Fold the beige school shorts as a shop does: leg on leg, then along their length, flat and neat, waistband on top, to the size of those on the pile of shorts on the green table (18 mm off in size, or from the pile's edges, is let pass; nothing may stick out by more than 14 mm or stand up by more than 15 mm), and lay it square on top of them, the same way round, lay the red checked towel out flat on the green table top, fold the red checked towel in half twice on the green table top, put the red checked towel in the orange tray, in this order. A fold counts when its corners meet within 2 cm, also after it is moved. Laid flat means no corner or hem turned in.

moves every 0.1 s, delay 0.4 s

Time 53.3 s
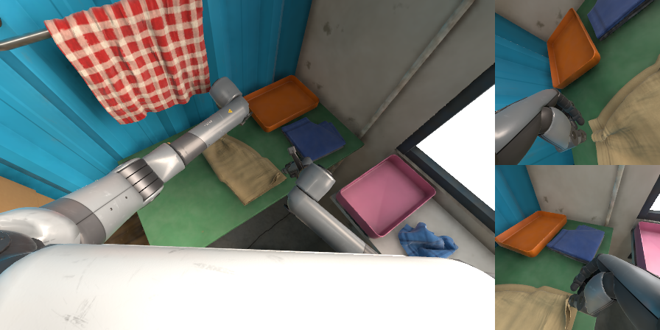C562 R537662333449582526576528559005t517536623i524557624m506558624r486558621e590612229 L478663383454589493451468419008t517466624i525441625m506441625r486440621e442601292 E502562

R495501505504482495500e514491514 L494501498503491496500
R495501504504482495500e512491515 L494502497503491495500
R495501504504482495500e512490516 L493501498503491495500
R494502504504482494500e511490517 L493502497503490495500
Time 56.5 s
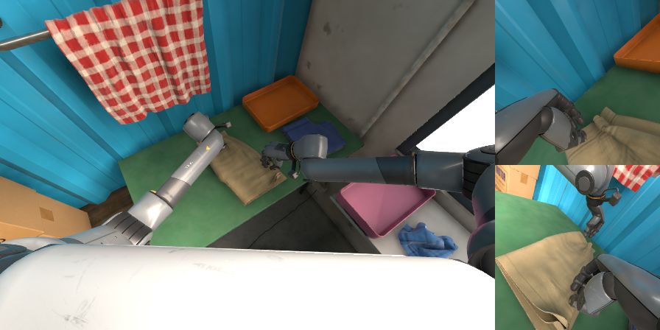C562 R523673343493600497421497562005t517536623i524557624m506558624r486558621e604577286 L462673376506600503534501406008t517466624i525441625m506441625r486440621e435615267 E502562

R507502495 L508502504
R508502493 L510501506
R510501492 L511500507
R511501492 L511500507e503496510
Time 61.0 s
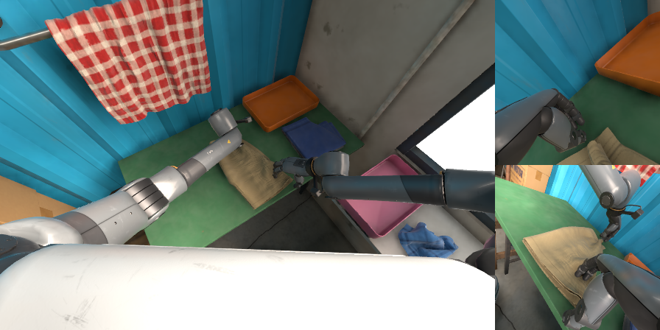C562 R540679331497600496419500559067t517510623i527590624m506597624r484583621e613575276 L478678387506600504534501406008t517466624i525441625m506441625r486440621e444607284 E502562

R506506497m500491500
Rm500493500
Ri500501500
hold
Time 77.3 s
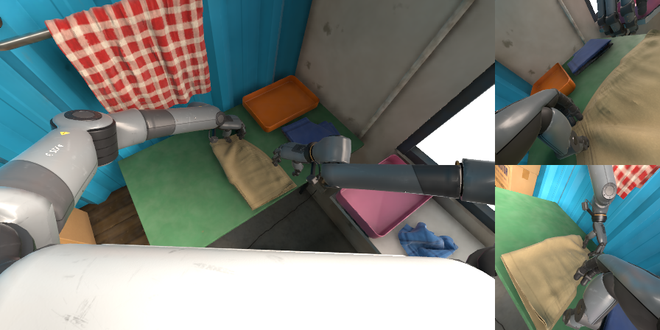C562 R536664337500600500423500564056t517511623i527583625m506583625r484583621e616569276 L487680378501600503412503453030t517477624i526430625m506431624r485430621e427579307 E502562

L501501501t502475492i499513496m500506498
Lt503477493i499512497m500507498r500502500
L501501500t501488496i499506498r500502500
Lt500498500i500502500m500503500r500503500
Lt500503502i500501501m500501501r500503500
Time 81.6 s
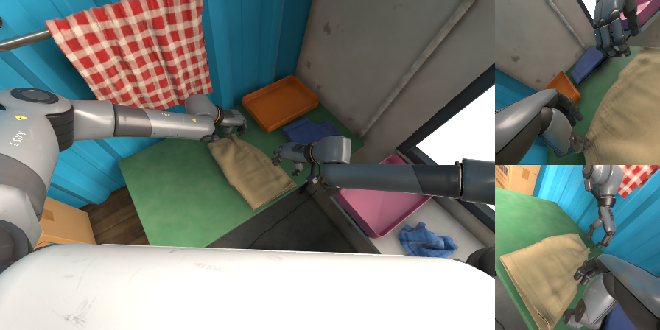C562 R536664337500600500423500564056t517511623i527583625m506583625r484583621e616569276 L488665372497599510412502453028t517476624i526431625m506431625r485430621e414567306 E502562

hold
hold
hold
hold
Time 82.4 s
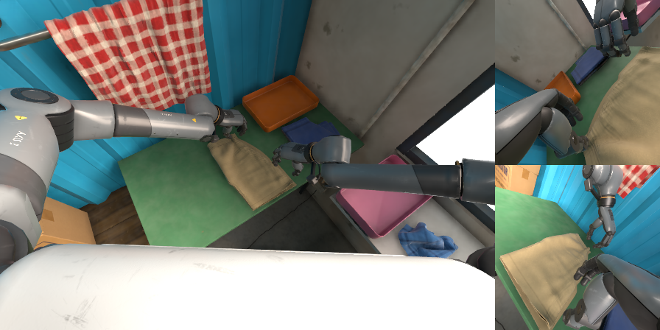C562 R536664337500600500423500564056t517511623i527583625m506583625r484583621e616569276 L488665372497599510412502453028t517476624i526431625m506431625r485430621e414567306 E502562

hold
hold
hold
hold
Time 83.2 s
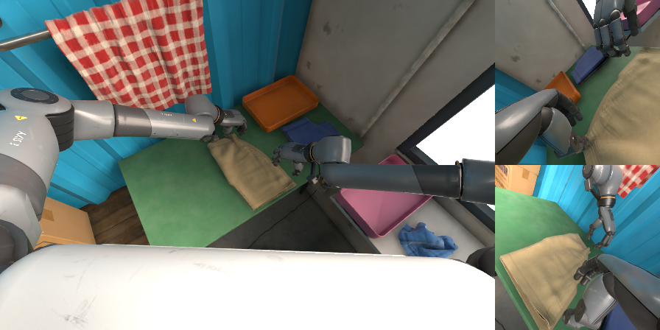C562 R536664337500600500423500564056t517511623i527583625m506583625r484583621e616569276 L488665372497599510412502453028t517476624i526431625m506431625r485430621e414567306 E502562

L493507506497498498500
L492508507497498498500
L492508506498498499500
L493506506498498499500
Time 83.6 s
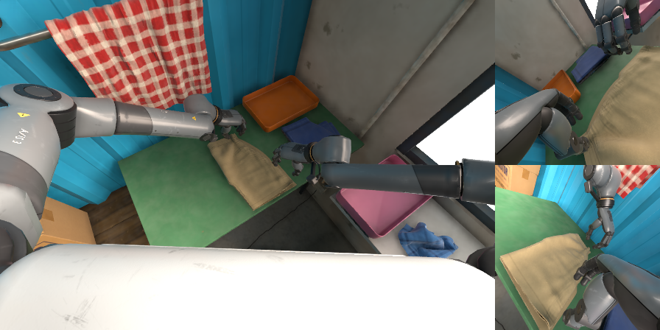C562 R536664337500600500423500564056t517511623i527583625m506583625r484583621e616569276 L486666373498600508412502452033t517478624i526429625m506429625r485428621e415566307 E502562

L494506504498498499500
L496508501
L499511500
L501512500499500500500
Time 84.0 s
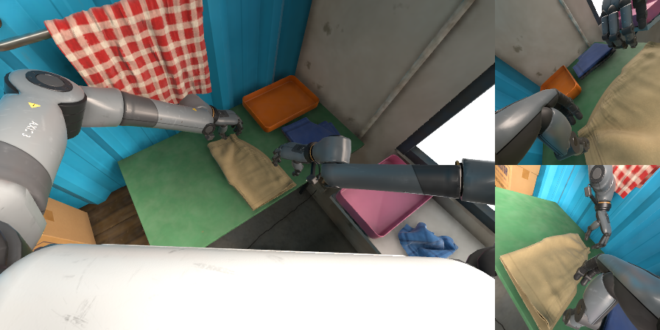C562 R536664337500600500423500564056t517511623i527583625m506583625r484583621e615569276 L483670376500600504414502449034t517479624i526428625m506428625r485428621e420563311 E502562

L501511502
L501510501
L501509500
L501507501
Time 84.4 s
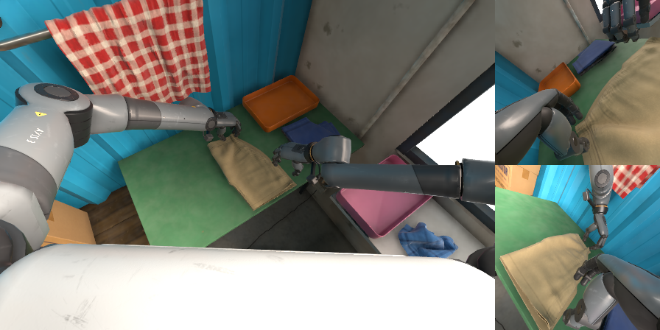C562 R536664337500600500423500564056t517511623i527583625m506583625r484583621e616569276 L482674377501600503414502448034t517479624i526428625m506428625r485428621e421568309 E502562

L501506501
L501504500
L501503500
hold
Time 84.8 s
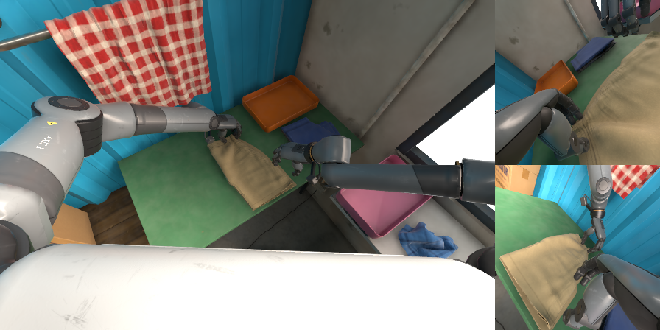C562 R536664337500600500423500564056t517511623i527583625m506583625r484583621e616569276 L482678377501600502414502448034t517479624i526428625m506428625r485428621e423573308 E502562

L500501500t500499500
hold
hold
hold
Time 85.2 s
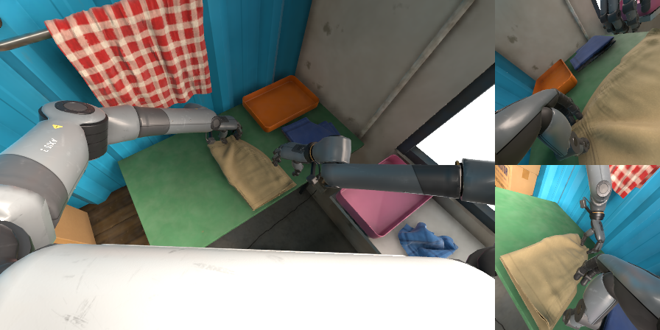C562 R536664337500600500423500564056t517511623i527583625m506583625r484583621e616569276 L483680377501600502414502448035t517479624i526428625m506428625r485428621e424575308 E502562

hold
Lt500498500
hold
Li500501500r500504500
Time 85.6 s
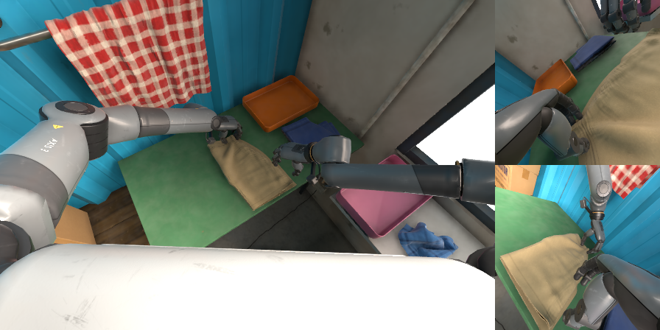C562 R536664337500600500423500564056t517511623i527583625m506583625r484583621e616569276 L483679377501600502414502448034t517479624i526428625m506428625r485428621e424575308 E502562

Lt501489498i500506499m500503499r501506500
Lt502477494i499512497m500506498
Lt503470490i499516496m500509498r500504500
Lt502479493r500503500
Lt501494499i500505499r500504500
Lt500502502i500503500m500502500r500504500
Lt499505503i500501501m500501501r500504500
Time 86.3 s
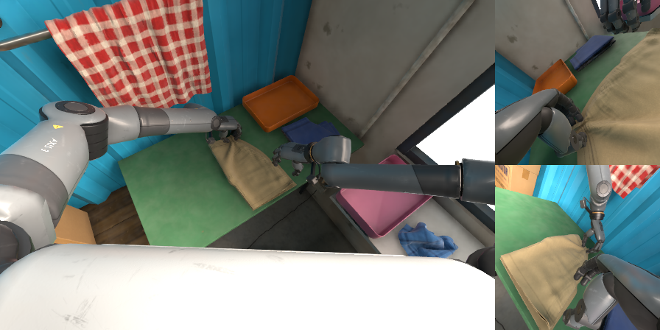C562 R536664337500600500423500564056t517511623i527583625m506583625r484583621e616569276 L483680377501600502414502448014t518465621i525436623m506432623r486433621e424575308 E502562

Lt499506503m500501501r500504500
Lt499506502
Lm500502500r500503500
Lt500504501
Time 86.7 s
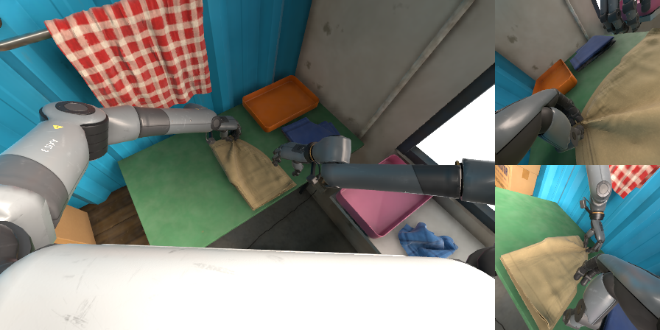C562 R536664337500600500423500564056t517511623i527583625m506583625r484583621e616569276 L483680377501600502414502448004t518458620i525439623m506436623r486438621e424576308 E502562

Lt500503501i500499500m500501500
Lt500503501
Lt500503501
Lm500500501
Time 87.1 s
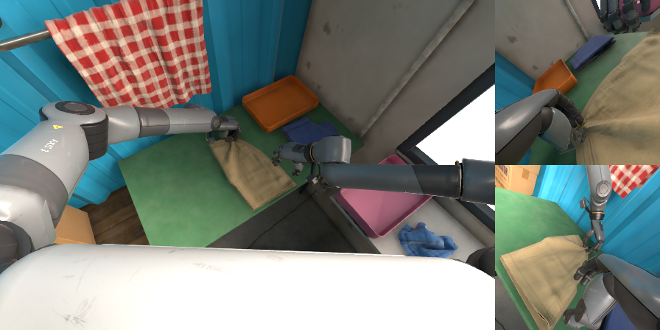C562 R536664337500600500423500564056t517511623i527583625m506583625r484583621e616569276 L483680377501600502414502448009t517464622i525439624m506438624r486442621e424575307 E502562

L500501500501500499500t500505501i500497501m500497501r500496500
Lt499511501i501491501m500491501r499488500
Lt499515501i501487501m500488500r498483500
Lt500515501m500490500
L500501500t500513500r499492500
L501501500499500501500t500510500
L501501500t500508500
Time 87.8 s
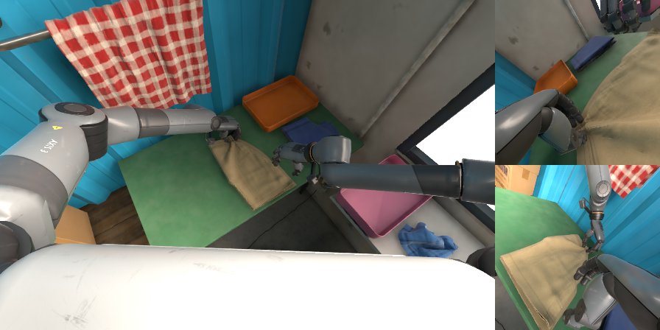C562 R536664337500600500423500564056t517511623i527583625m506583625r484583621e616569276 L483680377502600503414503448018t517469623i525435625m506434625r486438621e424576307 E502562

Lt500506500
L500501501t500504500
hold
L500501500t500501500
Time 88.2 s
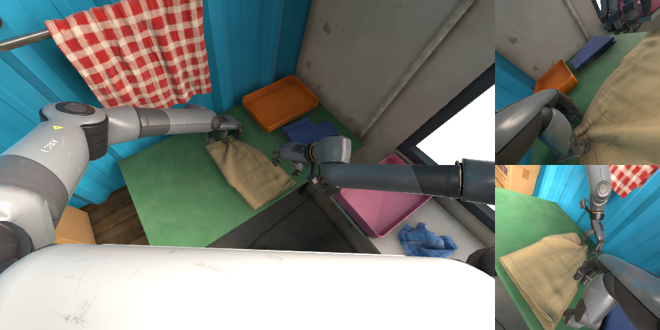C562 R536664337500600500423500564056t517511623i527583625m506583625r484583621e616569276 L483680378501600503414503448041t517482623i526425625m506424625r485424621e425576308 E502562

hold
Lt500499500
hold
Lt499498500
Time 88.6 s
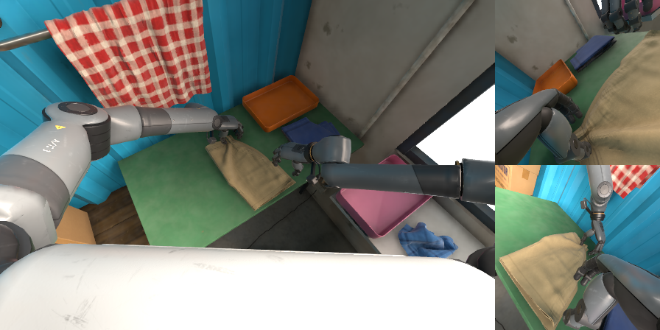C562 R536664337500600500423500564056t517511623i527583625m506583625r484583621e616569276 L484680378501600502415502448045t517486623i526425625m506424625r485424621e425576308 E502562

hold
Lt499498501
Lt500497501
L500500500t500497500
L500496500
L500492500t500497500
L500490500t500498500
L500491499501500499500t500499500
Lt500501500
L500498500
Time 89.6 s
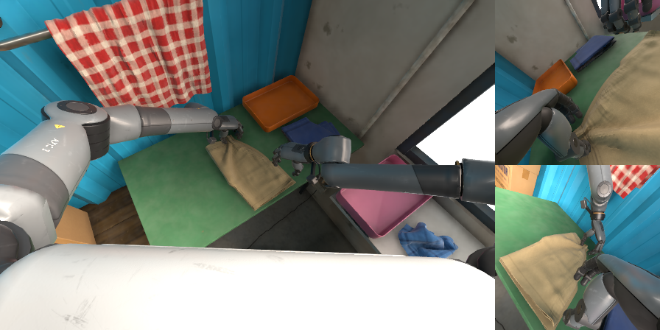C562 R536664337500600500423500564056t517511623i527583625m506583625r484583621e616569276 L484679378501600502414502448042t517483624i526425625m506424625r485424621e425575308 E502562

hold
hold
L499496499500500499500t500497500i500504500m500503500r500503500
L497492498t500495500i499507500m500506500r500506500e494491502
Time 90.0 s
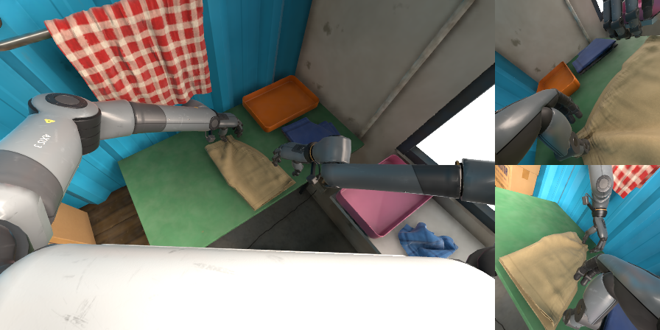C562 R536664337500600500423500564056t517511623i527583625m506583625r484583621e616569276 L483676378502600503415503448041t517481624i526425625m506424625r485424621e422572308 E502562

L495491497501500499500t500495500
L494492495501500498500t500495500i499507500m500506500r501506500
L491494495501499498500t500495500i499507500m500506500r501506500
L490496493501499498500t500495500i499507500m500506500r501506500
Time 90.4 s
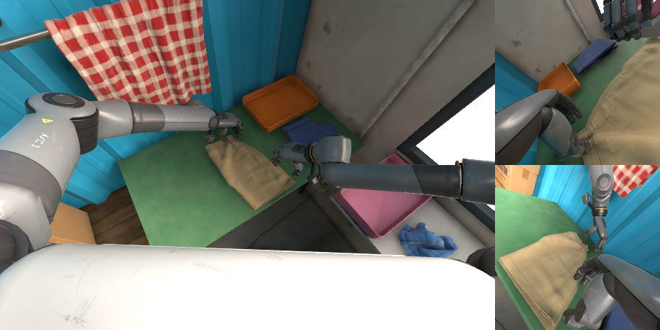C562 R536664337500600500423500564056t517511623i527583625m506583625r484583621e616569276 L483675377503600503415504448038t517481624i526427625m506426625r485425621e422572308 E502562

L488498492501500498500t500495500i499507500m500506500r501506500
L486500491501500498500t500495500i499506500m500506500r501506500
L486502490t500495499i500504499m500506499r501506500
L486503490501500499500t500494499m500505499r500505499
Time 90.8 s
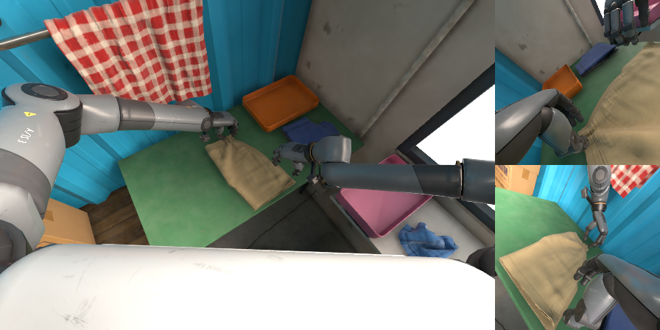C562 R536664337500600500423500564056t517511623i527583625m506583625r484583621e616569276 L480671376505600505415507448024t517475624i525436625m506434625r486433621e417567308 E502562

L487503491t500495500
L489504492500499499500m500501500
L494507496500500499500t500501500
L498511499t501495498i500503499m500502499
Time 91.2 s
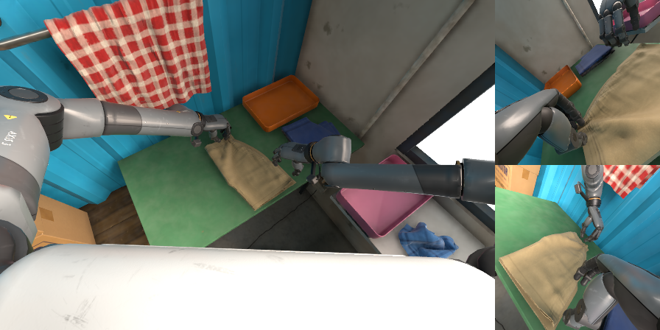C562 R536664337500600500423500564056t517511623i527583625m506583625r484583621e616569276 L474671372507600507415509448010t517469623i524443625m506441625r486441621e411566305 E502562

L500512500t500498500i500500501m500500501
L500511500t500495499i500501500m500501500
L501509500t501491497i500504498m500502499
L500507500t500501501i500499500m500499500
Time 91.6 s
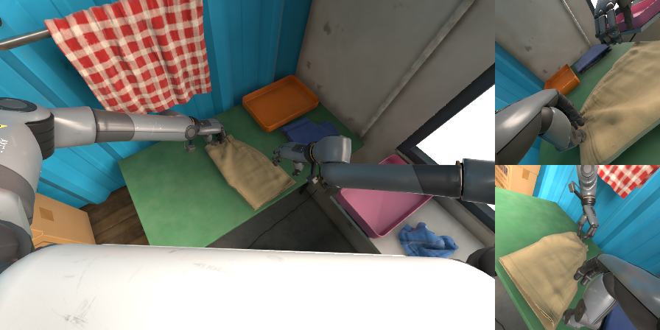C562 R536664337500600500423500564056t517511623i527583625m506583625r484583621e616569276 L470674369508599507416511447006t517466623i524443624m506443624r486442621e407568302 E502562

L499505500i500498501
L500503500m500498501
Lt499504501
Li500499500
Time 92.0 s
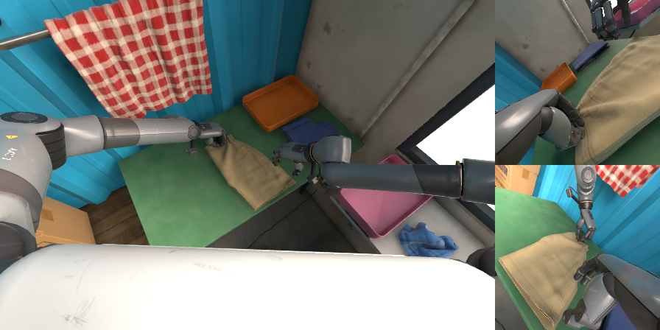C562 R536664337500600500423500564056t517511623i527583625m506583625r484583621e616569276 L470679369508599507416511448000t517458622i524446623m506445624r486442621e408574300 E502562

Lt499504501
Lt499505501
hold
Li500499500
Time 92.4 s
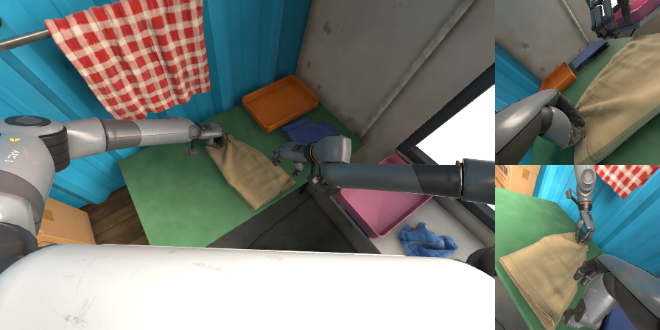C562 R536664337500600500423500564056t517511623i527583625m506583625r484583621e616569276 L470679369509599507416511448001t517461623i524444625m506443624r486442621e408575300 E502562

Lt499505501
hold
L499502499
Lt500505501
L500502500t500512501i501492501m500493500r499494500
L501502501499500502500t500519500i501485500m500486500r499491500
L502502501t500527499i502478499m500482499r499485501
L502502501498499502500t500532498i502475498m500483500r499483501
L502502501498499502500t500533497i502479499m500481500r498481500
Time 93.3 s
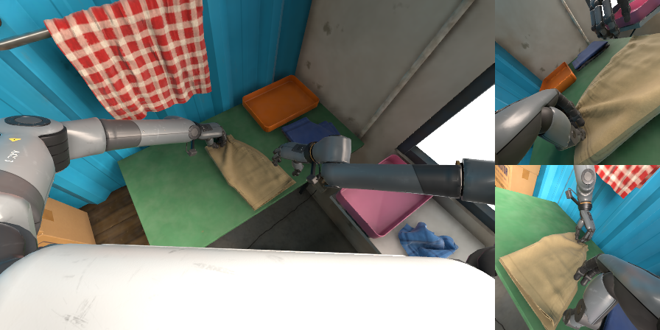C562 R536664337500600500423500564056t517511623i527583625m506583625r484583621e616569276 L470679369509599507416511448003t517463623i524443624m506443625r486442621e408575300 E502562

L501502501499500502500t500531496i501485500m500481500r499485500
L501502501t500524496m500483499
L502502501499500501500t500513498i500501501m500492500
L503501501t500489504i499509501m500504501r500503500e506497505
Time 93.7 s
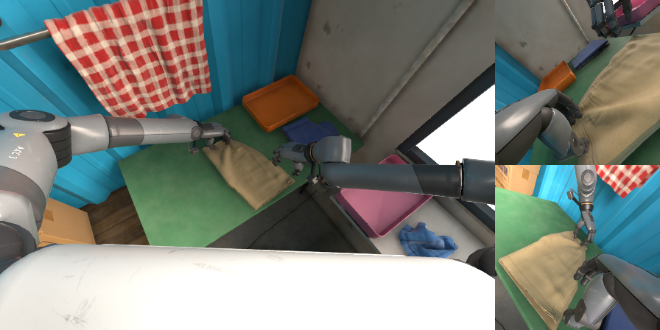C562 R536664337500600500423500564056t517511623i527583625m506583625r484583621e616569276 L472679370506600506416508447043t517483622i526421624m506426624r485427621e410573302 E502562

L503500501t500470505i499515501m500511501r500505500e505496504
L503500501500500501500t500485503i500501500m500505500r500499500e504499503
L504501501e503501501
L504502501t501499500i500503500m500502500r500498500e503502501
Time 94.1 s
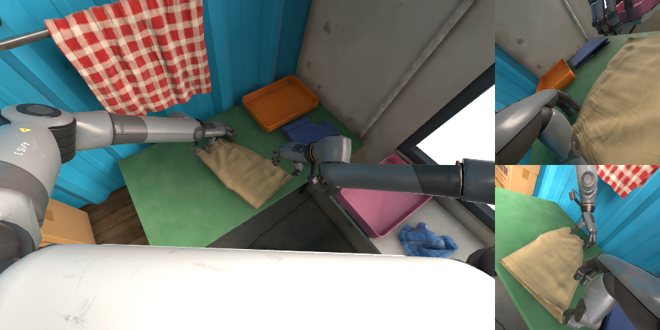C562 R536664337500600500423500564056t517511623i527583625m506583625r484583621e616569276 L473680371504600504415505447090t517513619i528407624m506406624r484413621e413573304 E502562

L503502502t501488501i499512500m500505500r501506500e503502501
L503501502500500500500t501484501i499514499m500506500r501509500
L504501501t501487500i499508499r501510500
L505502501t501493500m500504500r501508500
